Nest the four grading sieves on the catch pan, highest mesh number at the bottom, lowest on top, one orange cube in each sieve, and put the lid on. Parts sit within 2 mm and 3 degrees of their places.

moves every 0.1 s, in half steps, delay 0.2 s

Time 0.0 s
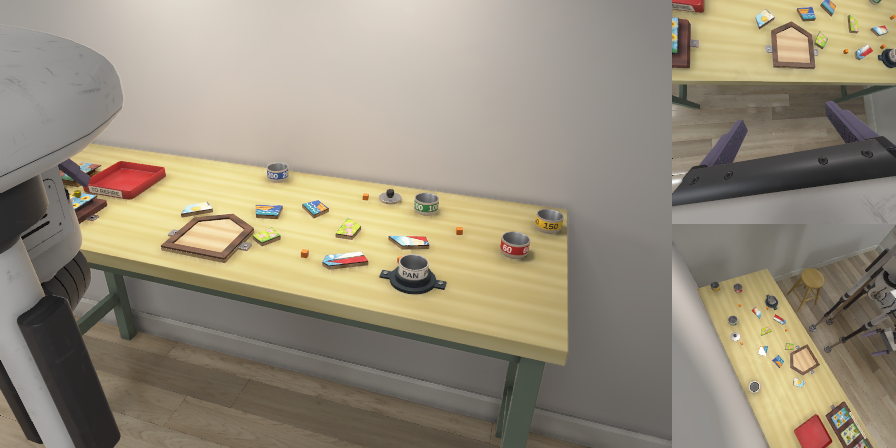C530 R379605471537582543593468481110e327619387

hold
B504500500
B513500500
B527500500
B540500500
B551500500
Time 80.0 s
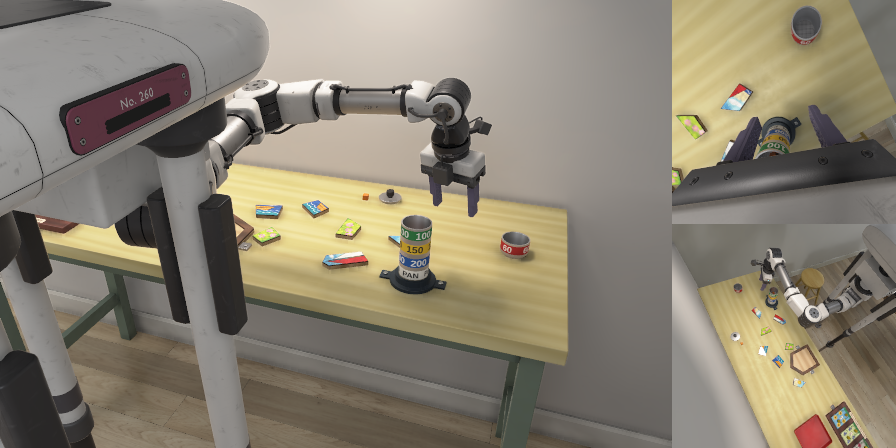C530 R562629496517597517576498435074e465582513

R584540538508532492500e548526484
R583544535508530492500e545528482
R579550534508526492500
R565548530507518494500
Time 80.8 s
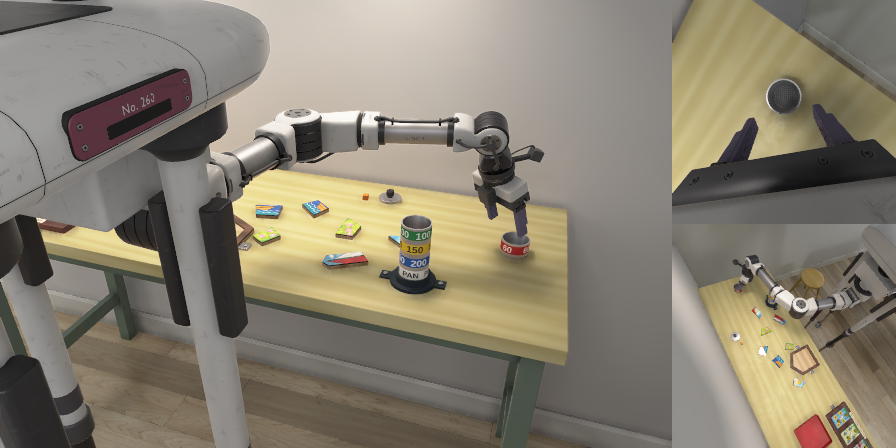C530 R592647510531594517547500412077e483594506

hold
R500500500
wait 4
R511506505
R520514509
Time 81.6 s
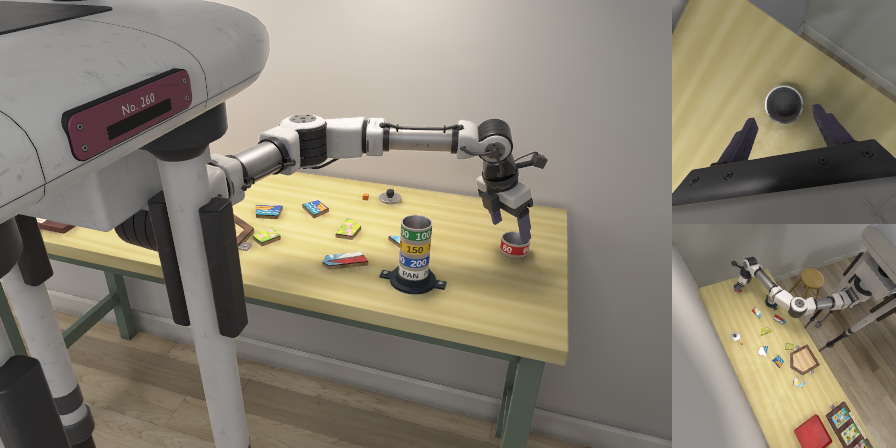C530 R594650511531594517547500412077e485596504

R522524509
R518530508
R510532507e508510492
R504532502
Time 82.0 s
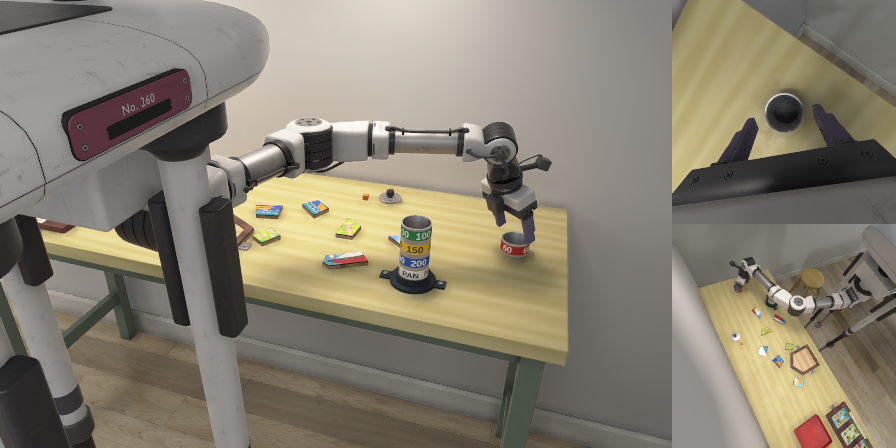C530 R598653512531594517547500412077e489598502

R500528500
R500524500
R500514500
hold
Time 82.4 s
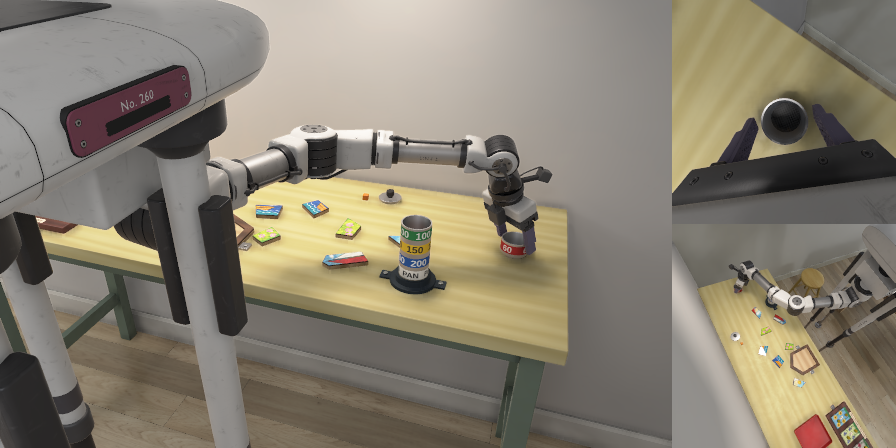C530 R599660513531594517547500412077e490601501

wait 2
R499500502500500500471
hold
R500498500
hold
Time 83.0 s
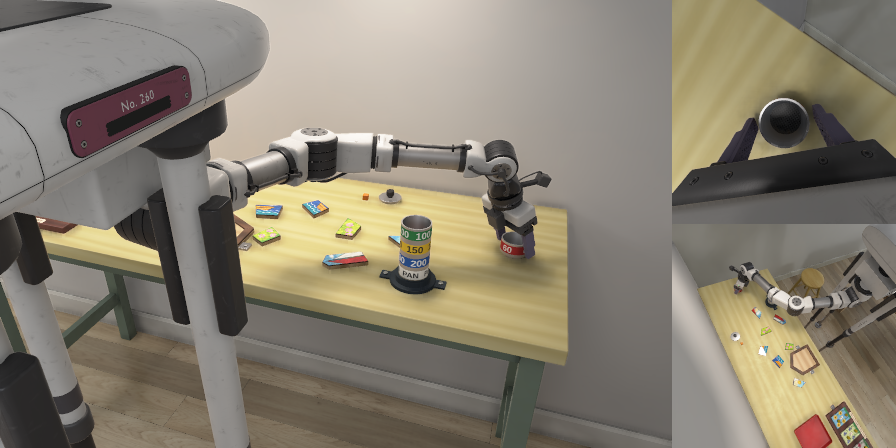C530 R599661513531594517547500412077e490601501

hold
hold
hold
hold
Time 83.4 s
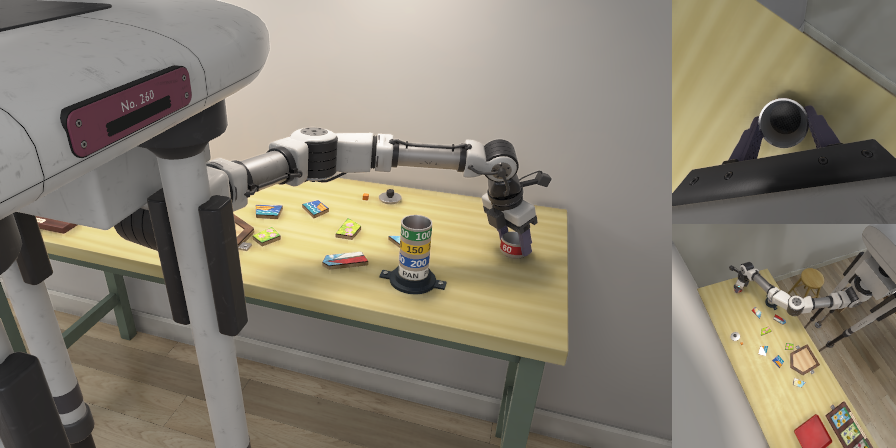C530 R599661513531594517547500412058e490601501

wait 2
R500482500
R500462500
R498438499
R494420498
R483408493
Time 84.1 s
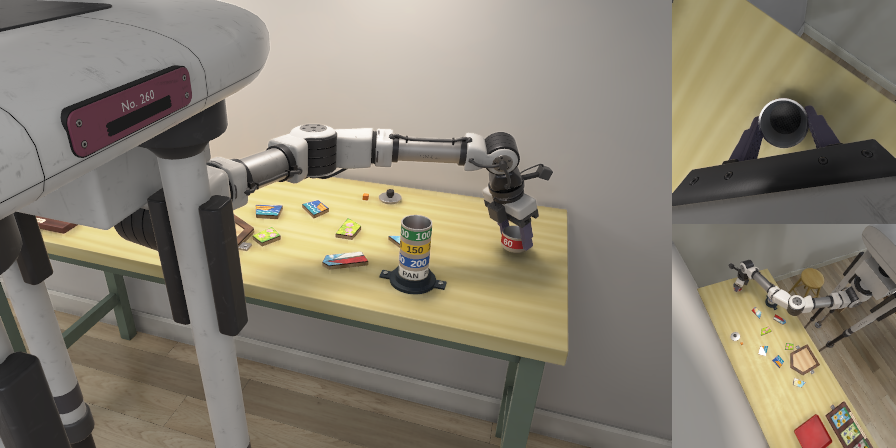C530 R599656513531594517547500412058e490600501

R470404485e473442517
R446416475
R425434466499500502500
R413456460
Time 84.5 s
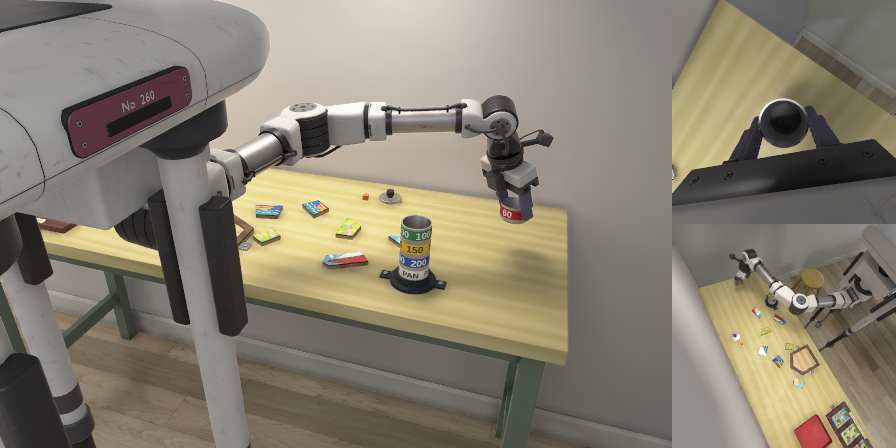C530 R594636510531593517547500412058e486590504

R405470457
R402476456499500502500e420482529
R402476456e423480523
R402476456e427486519
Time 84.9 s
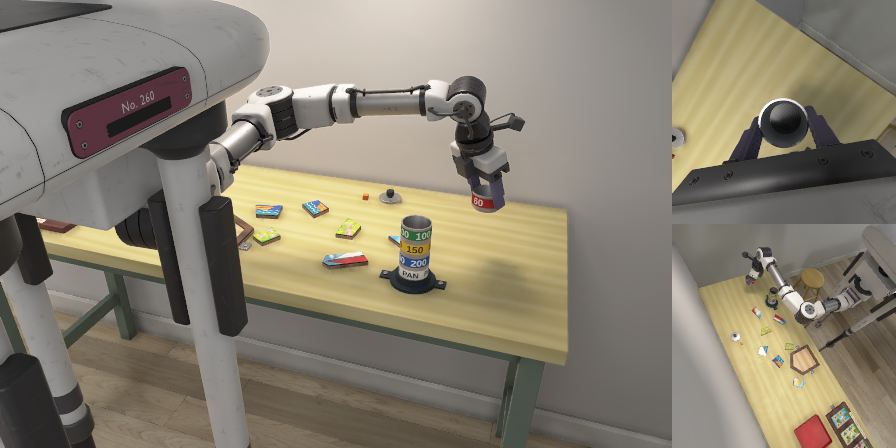C530 R572626501531593517547500412058e467583512

R402478454e428490515
R402480456e428486510
R403484456
R413492460
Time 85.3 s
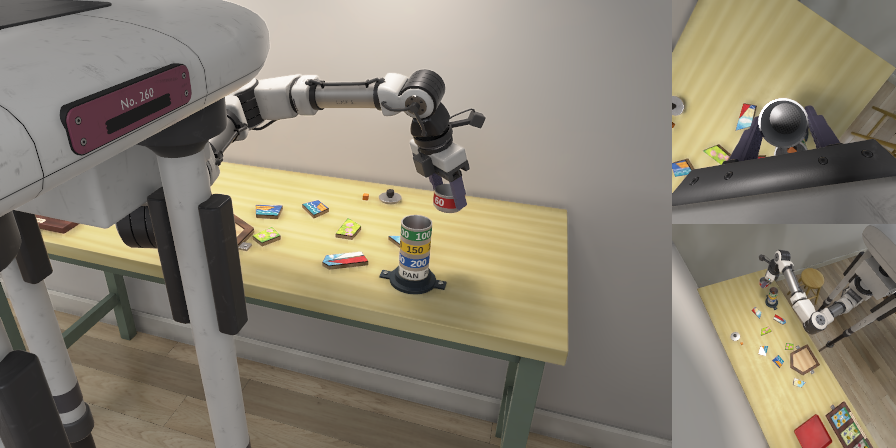C530 R552621491531593517547501412058e451580516

R427498467
R447506475
R464508482
R482506490
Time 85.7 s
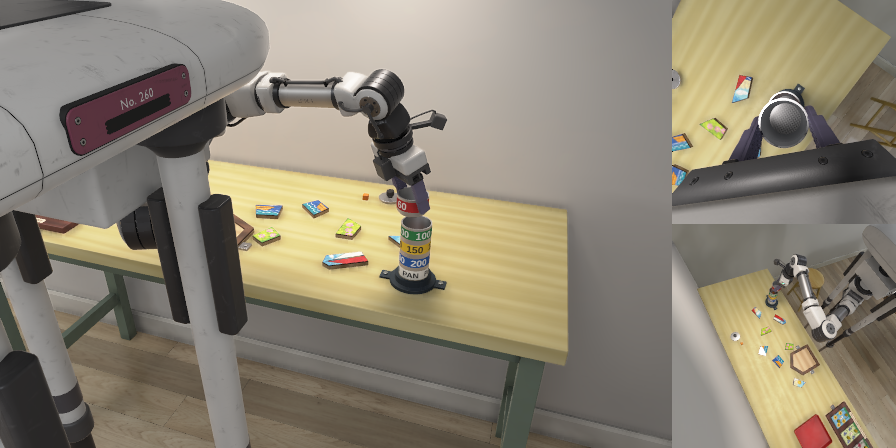C530 R536620484531593517547501412058e439580517

hold
R500502500
hold
R500500500
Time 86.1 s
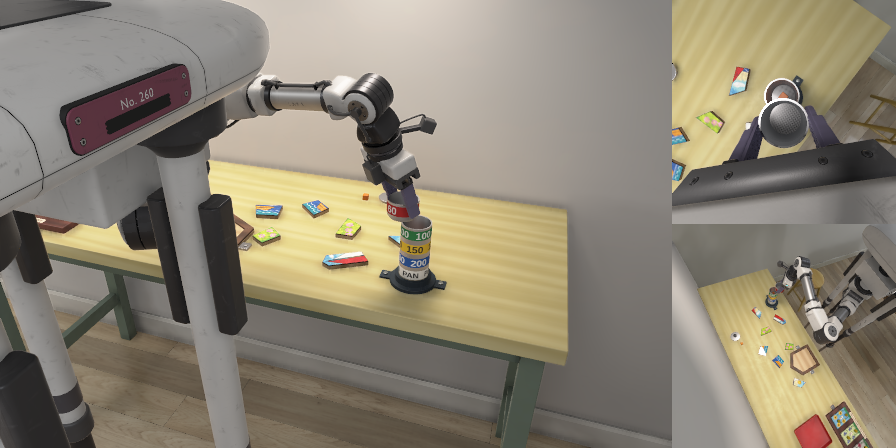C530 R534621483531594517547500412058e437581517

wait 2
R512502507
R526506515
R533510519e520498500
R532512516
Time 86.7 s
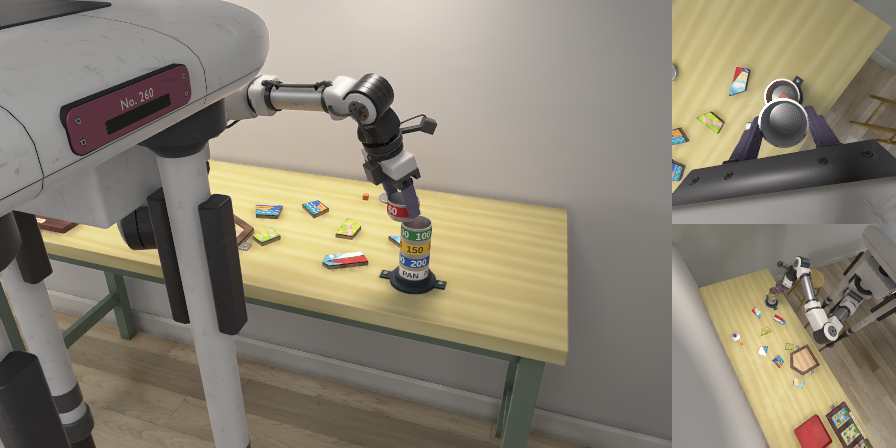C530 R534621483531594517547500412058e438581517

R521516511
R509520504
R502518501
R500514500
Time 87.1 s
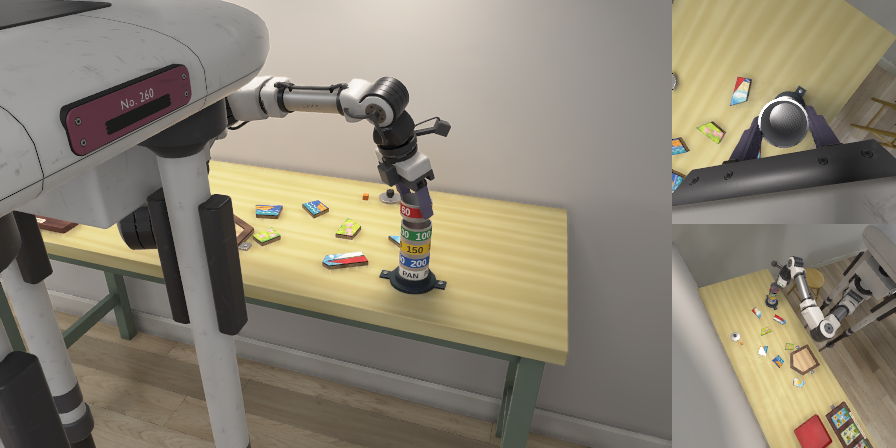C530 R541624487531594517547500412058e442581517

R500512500
R500512500
hold
hold
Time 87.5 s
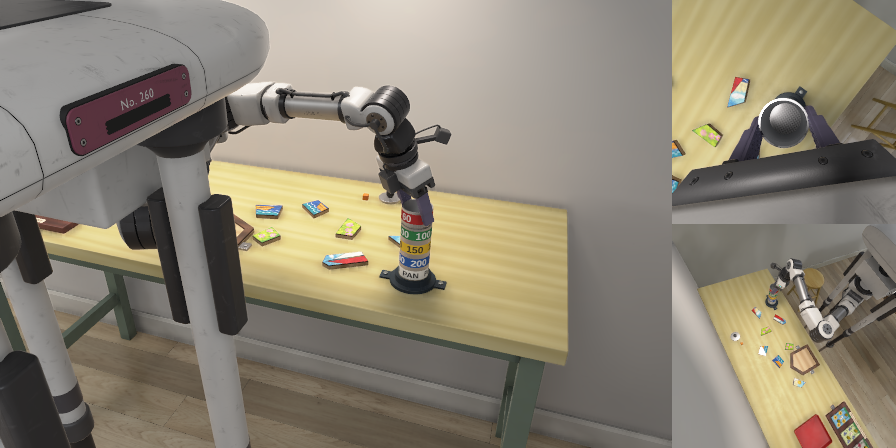C530 R541627487531594517547500412058e442583517

hold
R498514499
R498524499
R498526499
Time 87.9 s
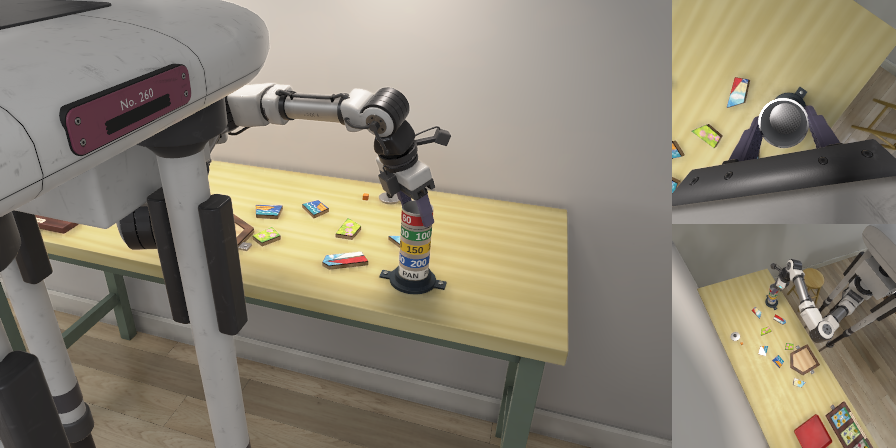C530 R541628487531593517547500412058e442584517

R500530500
R500532500
hold
hold
R498518499
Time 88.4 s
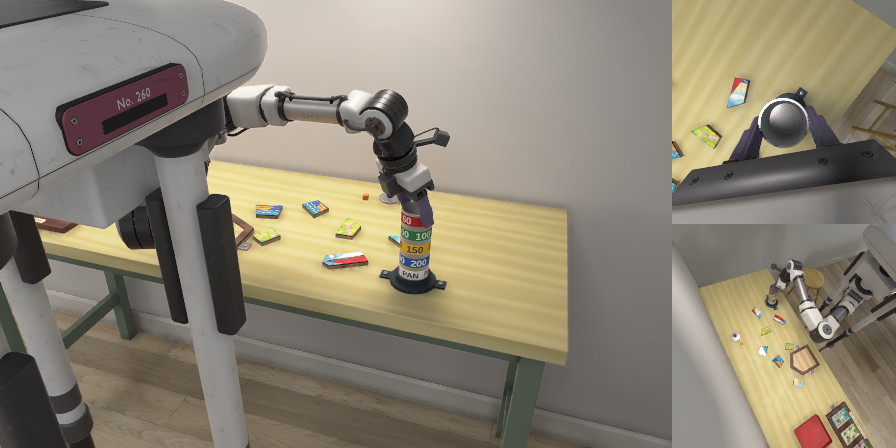C530 R541628487532593518547501412058e442584517

R498506499
R500504500
hold
hold
R500504500499500502514
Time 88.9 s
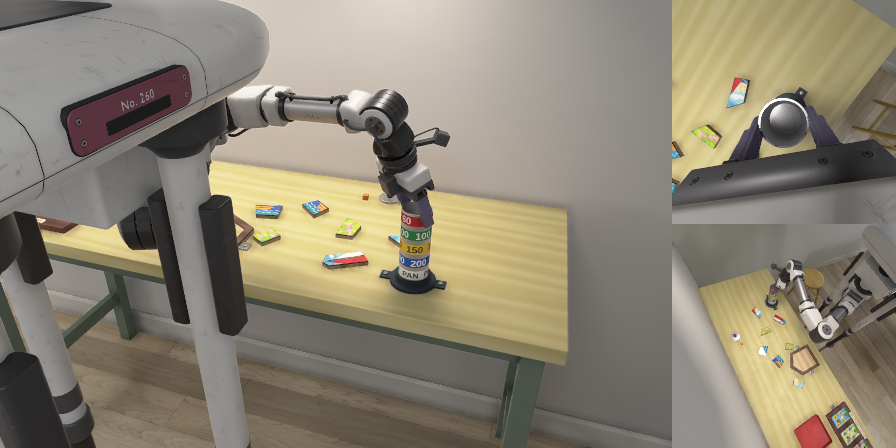C530 R541628487532593518547500412058e442584517

hold
hold
hold
hold
hold
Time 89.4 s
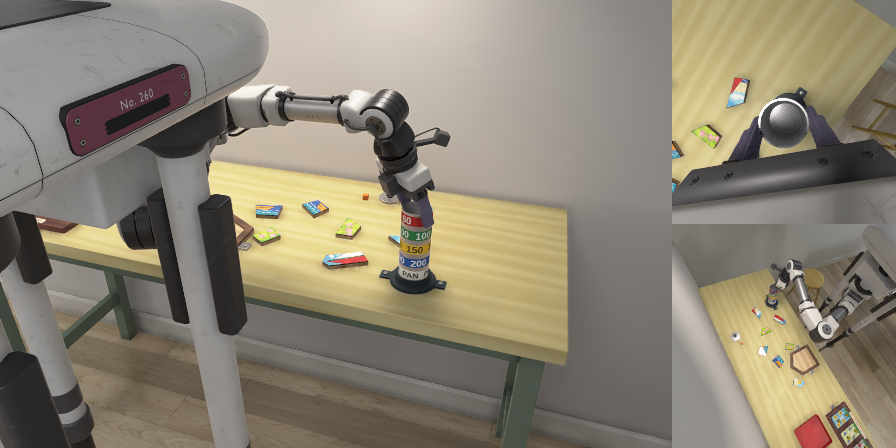C530 R541628487531593517547501412071e442584517

R498490499
R498472499
R498456504e500470496
R499442506
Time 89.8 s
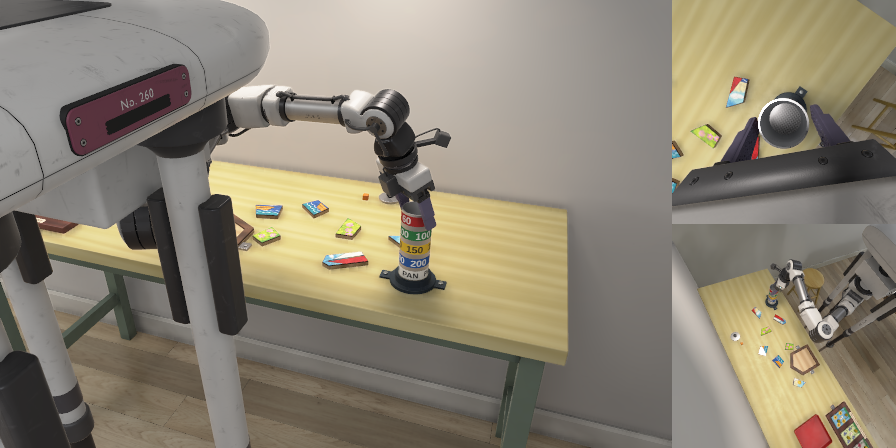C530 R541627487531594517547500412072e442583517

R499446513
R498464521
R496482520
R498492510
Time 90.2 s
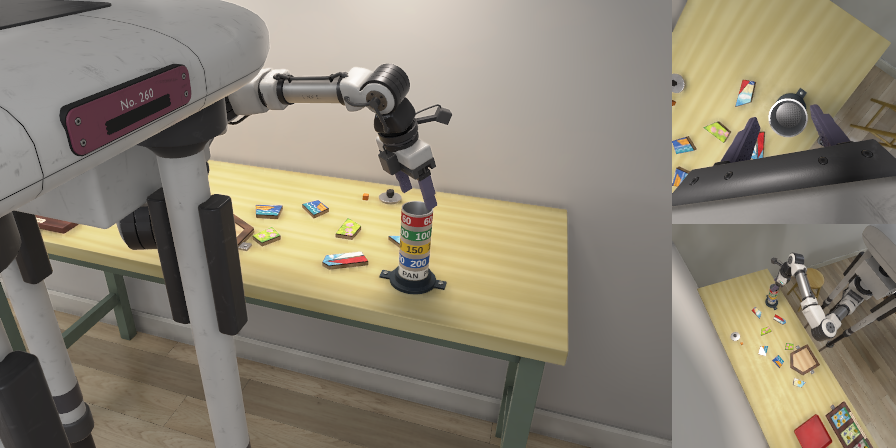C530 R541616489531594517547500412072e441578516

hold
hold
hold
R497506518500496500460
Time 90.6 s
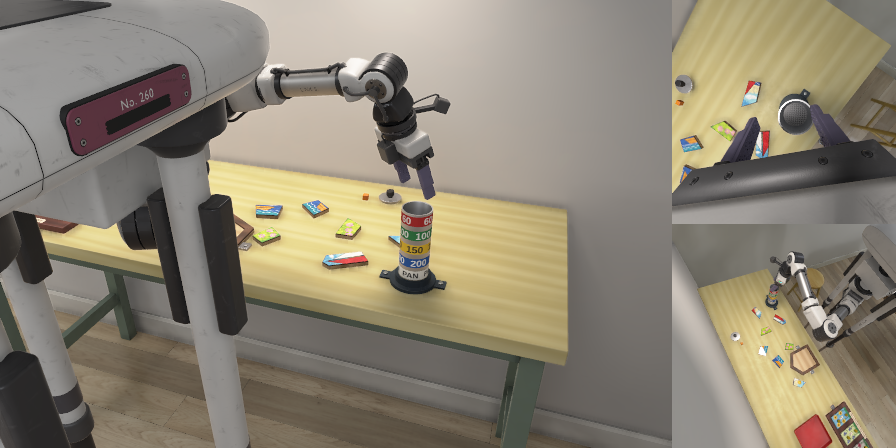C530 R540614491531594517547500412072e440578516

R490512539499490502460
R485518561497482501460
R482522577497476501500e467510501
R478528591497472501469e465510500
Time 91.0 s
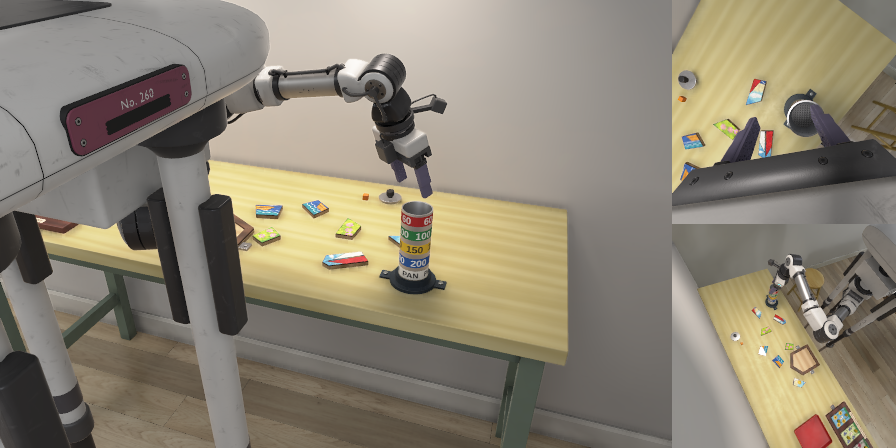C530 R538616498529594518553500415060e437580517

R475528600497470501500
R473530604499468502500
R473530604499468502500
R473530604499468502500e483512499
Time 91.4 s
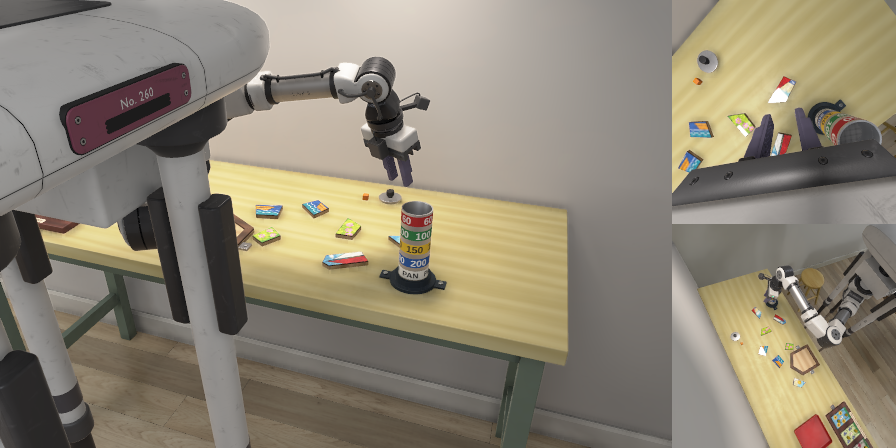C530 R534622516524595521569499427029e431582517

R475530605500468500500e487506499
R474530606502468501500
R475530605502468501500
R474534602502470501500
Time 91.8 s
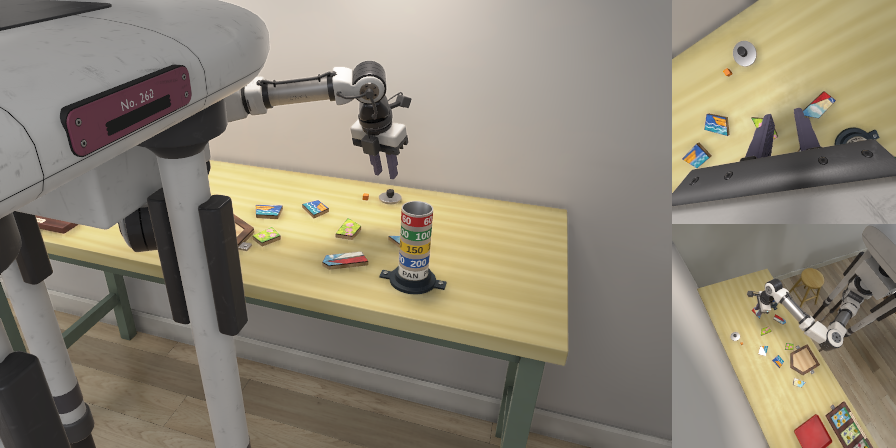C530 R528628539518595526584499446029e428585516

R475540598503472499500
R478554593503476499500e510520502
R482562584503482499500
R485564565503488499500
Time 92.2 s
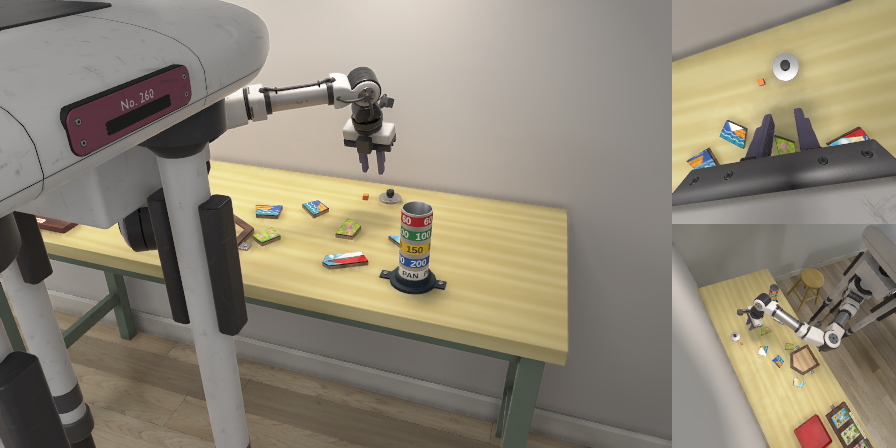C530 R522637561511595530594500465029e428589517

R490562548502492501500
R496550531
R497536518
R499518508
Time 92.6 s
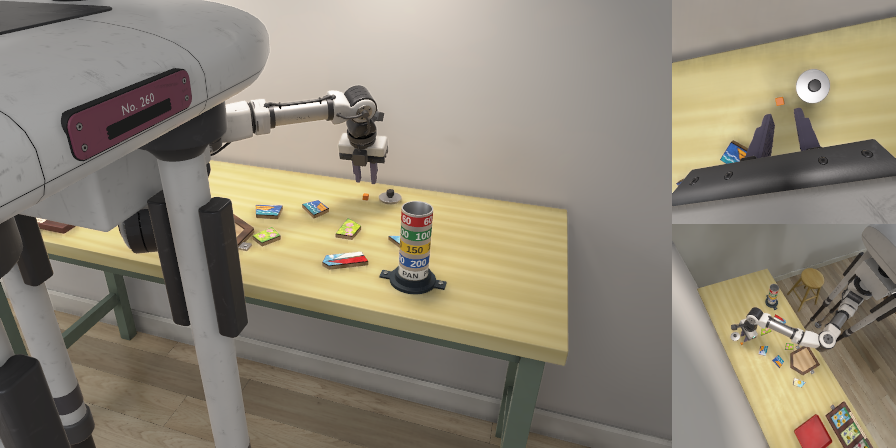C530 R518652574508595531597501474029e431596517

R499506502
hold
hold
hold
hold
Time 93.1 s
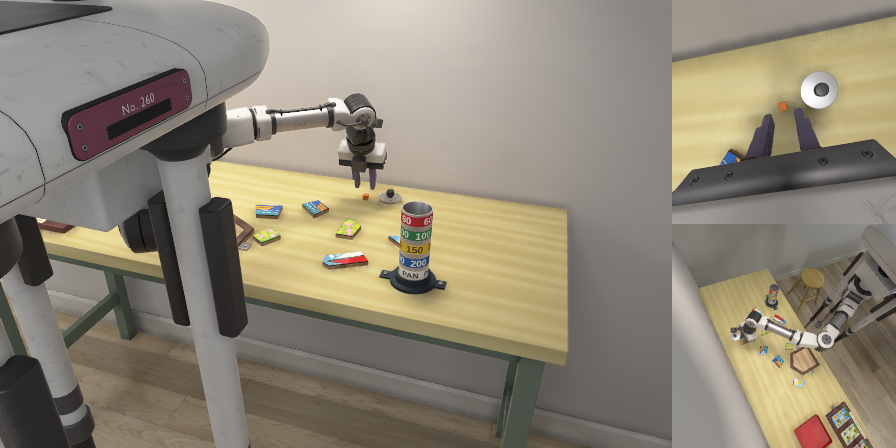C530 R518654575508595532596501474029e432598517

hold
R501510509
R500522515501498498500
R502532516
R502534512
R500530504
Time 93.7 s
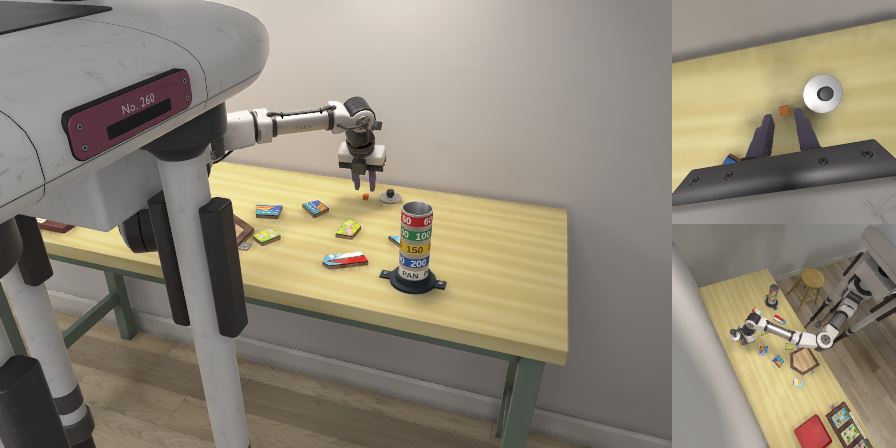C530 R518658578509594532597500475029e433600517

R499524502e504506500
hold
R500504500
hold
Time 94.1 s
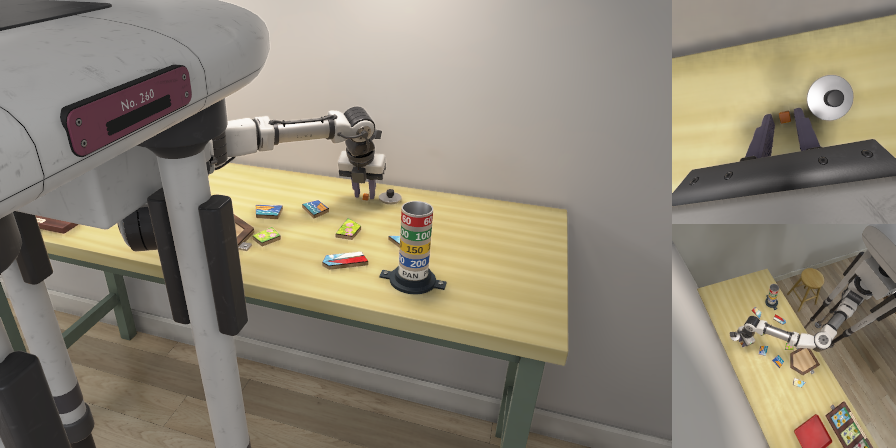C530 R518663579508594532597500474029e433602517

R500500500
R500500500500500500479
hold
hold
hold
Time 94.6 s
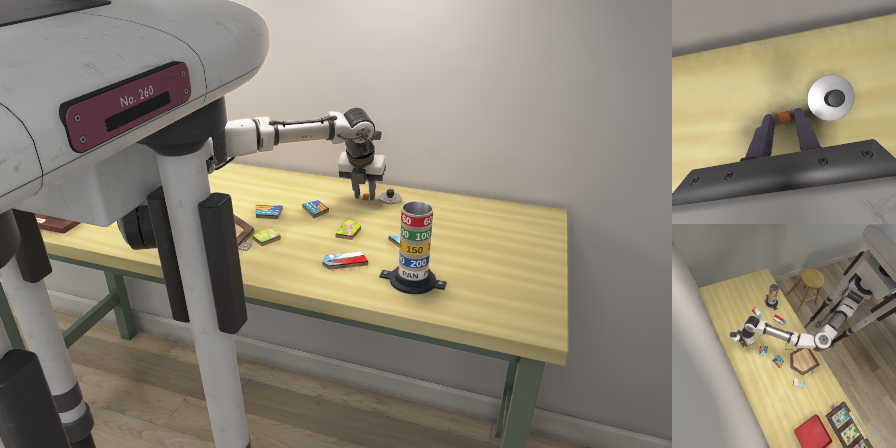C530 R518663579509594532597500474029e433602517

hold
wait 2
R500498500500500500504
hold
hold
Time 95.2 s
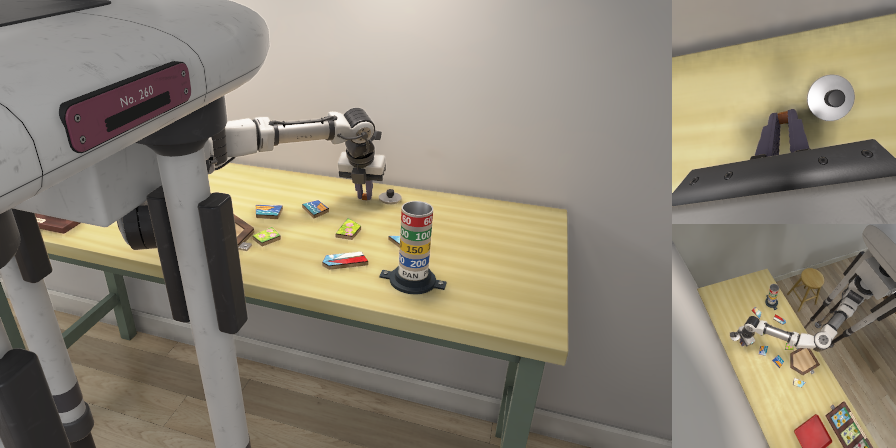C530 R518663579508594532597500474013e433602517

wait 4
R500484500
R500462500
R501438498
R503424493
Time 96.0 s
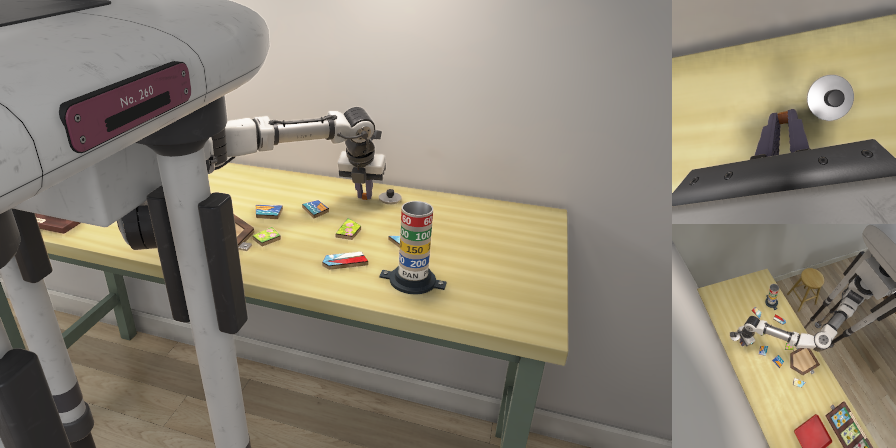C530 R518661579509594532597500474013e433600517

R507416475500502500500
R510416452498504499500
R514424432496504498500e486454498
R518438416494506498500e484462497
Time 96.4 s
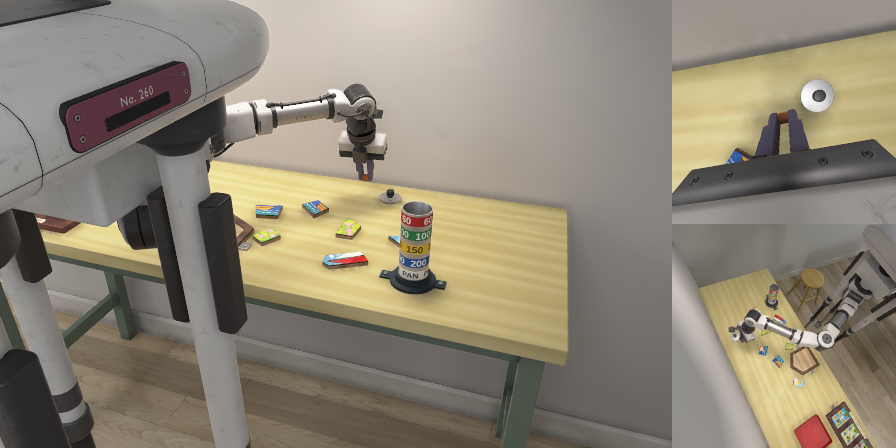C530 R519646576509594532597500474013e432595517

R523454405494506498500e488476497
R525466402495506496500e490486498
R524470399494508498500e496488498
R522470398494508499500e503484499
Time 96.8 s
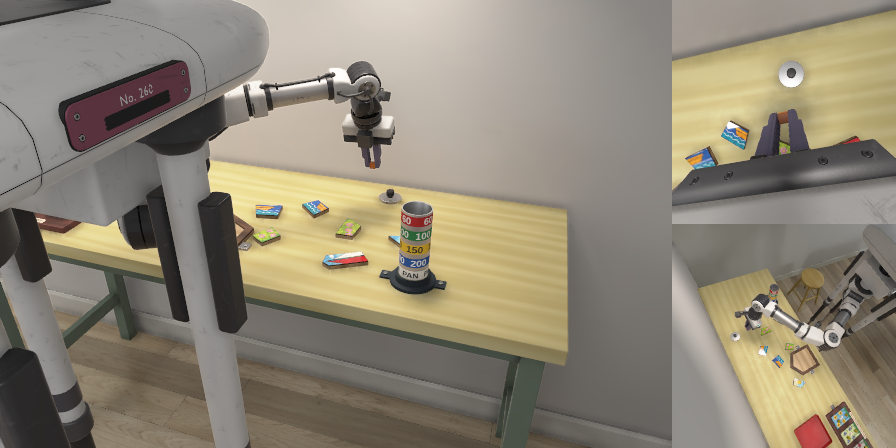C530 R524631556513595529595497470013e429587517

R523472397496506500500e513480499
R524470399495506502500
R524470399494506504500
R522472398496506505500
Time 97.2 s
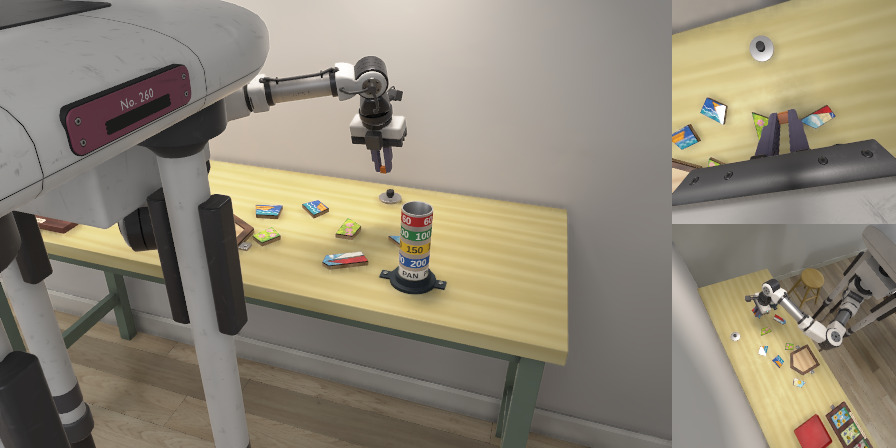C530 R529625535515595526593495465013e431582517

R522470398496506505500e540474498
R519472399495506507500e545470496
R521474400494506508500e553472494
R521480400495506507500e558476492
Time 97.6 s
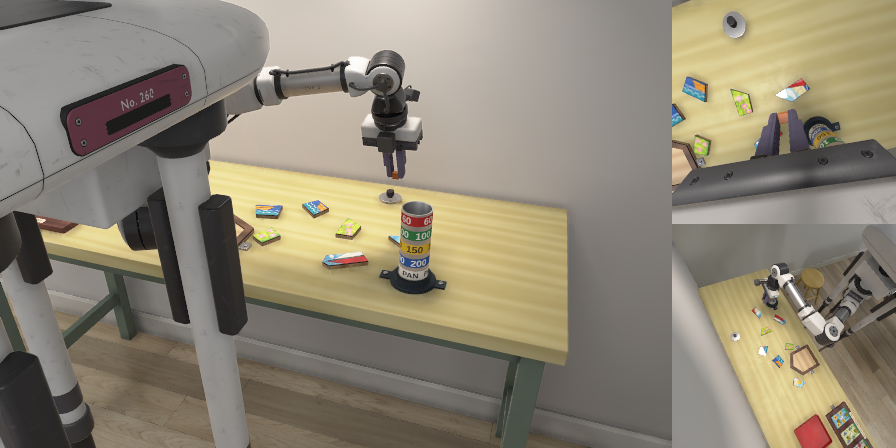C530 R533619515513596523592496461013e437579516

R519488410498504506500
R515496424498504506500
R511502444
R509506463
